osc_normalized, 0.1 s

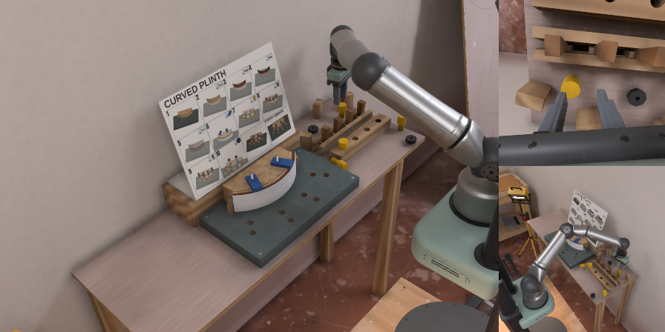R 626 -140 946, 0 0 -100, -19 98 0, 39. Base. Camera -337 1166 1958, 58 -52 -63, -71 -70 -7

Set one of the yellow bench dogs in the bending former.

[0.002, -0.028, -0.011, 0.000, 0.000, 0.000, 0.30, 0.000, 0.000, 0.000]
